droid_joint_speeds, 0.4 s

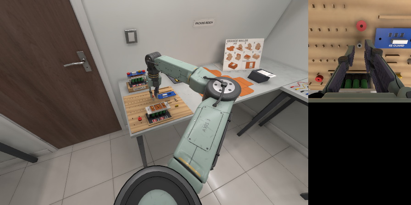R joints 39 105 -91 87 -75 90 22, 788 50 56, 0 0 -100, 42 -91 0, 21. Torso joints 591. Base. Head 4 44. Camera 238 6 518, 72 5 -70, 7 -100 0

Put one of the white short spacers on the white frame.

[0.00, -0.07, -0.07, 0.03, -0.07, -0.08, 0.02, 0.82, 0.000, 0.000, 0.000, 0.000, 0.00, 0.00]
